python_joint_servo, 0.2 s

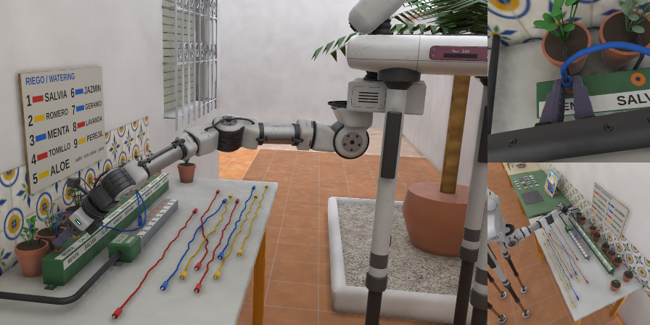R joints -20 95 -117 51 66 -52 74, 894 492 99, 69 16 -71, 24 -97 1, 13. Torso joints 653. Base. Camera 89 1435 592, 31 -92 -23, -95 -32 2
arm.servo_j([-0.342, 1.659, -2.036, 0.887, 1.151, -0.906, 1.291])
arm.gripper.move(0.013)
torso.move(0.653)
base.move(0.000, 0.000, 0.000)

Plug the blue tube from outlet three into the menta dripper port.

arm.servo_j([-0.349, 1.639, -2.037, 0.869, 1.140, -0.896, 1.291])
arm.gripper.move(0.000)
